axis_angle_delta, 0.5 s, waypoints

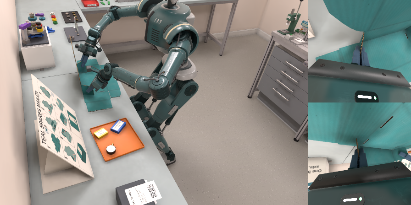R 515 -137 43, 49 42 -76, -62 78 3, 3. L 517 123 44, 54 -34 -77, -51 -86 2, 2. Base. Camera 641 1271 915, -32 -70 -64, -93 35 8

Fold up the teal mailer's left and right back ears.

right position: -0.1 0.3 -0.1; rotation: -0.60 0.43 -0.68 5.6; gripper: 0.0
left position: -0.5 -2.5 -0.2; rotation: 0.06 0.09 0.99 38.7; gripper: 0.0
base: 0.0 0.0 0.0
